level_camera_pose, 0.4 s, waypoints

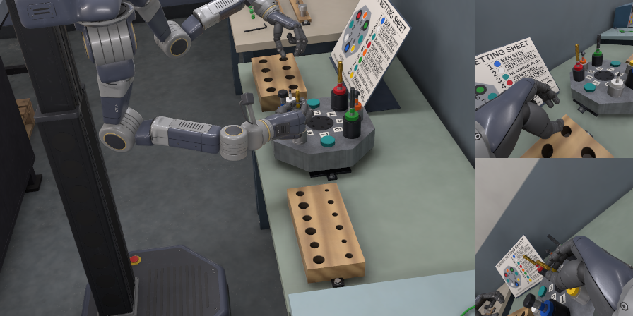R 84 833 1392, 27 10 96, 96 1 -27, 5, tips 15 37 125, 24 57 126, 7 58 125, -10 43 56, -22 42 51. L 90 867 1765, 4 88 -48, -93 21 31, 30, tips 15 -25 124, 24 -69 125, 6 -69 125, -10 -40 66, -22 -39 60. Base. Camera 1820, -5 58 81, 100 9 0
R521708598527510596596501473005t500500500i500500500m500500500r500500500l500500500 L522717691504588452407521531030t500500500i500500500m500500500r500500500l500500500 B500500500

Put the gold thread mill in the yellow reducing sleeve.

R521710601529504596596505471000t502509497i499495499m499496498r501499500 L522717691503588452407520531030t500501500i500499500
